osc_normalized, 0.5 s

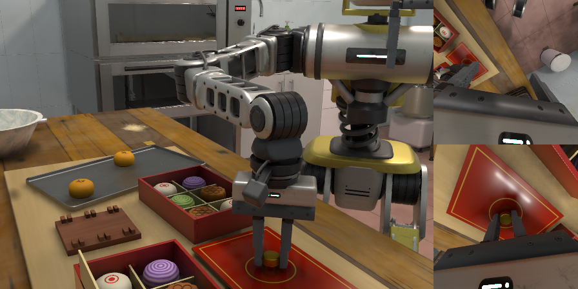R 552 -135 42, 0 0 -100, 10 -99 0, 25. L 398 68 312, 0 0 -100, 0 100 0, 110. Base. Camera 1115 -53 386, -92 -27 -30, -28 96 1

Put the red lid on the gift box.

[-0.100, -0.099, 0.409, 0.000, 0.000, 0.000, 1.00, 0.000, 0.000, 0.000, 0.000, 0.000, 0.000, -1.00, 0.000, 0.000, 0.000]
